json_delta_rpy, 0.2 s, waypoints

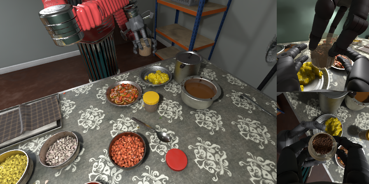R 429 -154 209, 32 11 -94, 31 -95 0, 49, tips 20 -33 146, 18 31 146, -18 33 146, -18 -35 146. L 429 -150 176, 31 -95 0, -95 -31 0, 84, tips 18 50 146, 18 -50 147, -18 -50 146, -18 50 147. Camera 645 -842 545, -26 67 -70, 94 33 -4

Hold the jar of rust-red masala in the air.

{"right": {"position": {"x": -0.1, "y": 0.0, "z": 0.3}, "grip": 0.27, "thumb": {"thumb_x": -1.3, "thumb_y": 35.3, "thumb_z": -13.7}, "index": {"index_x": 0.0, "index_y": -49.2, "index_z": -24.0}, "middle": {"middle_x": 0.0, "middle_y": -50.2, "middle_z": -24.0}, "ring": {"ring_x": 0.0, "ring_y": 51.5, "ring_z": -24.0}}, "left": {"position": {"x": -1.1, "y": 2.0, "z": -0.3}, "grip": 0.55, "thumb": {"thumb_x": 0.0, "thumb_y": -7.7, "thumb_z": 0.0}, "index": {"index_x": 0.0, "index_y": 8.8, "index_z": 0.0}, "middle": {"middle_x": 0.0, "middle_y": 9.3, "middle_z": 0.0}, "ring": {"ring_x": 0.0, "ring_y": -8.7, "ring_z": 0.0}}}
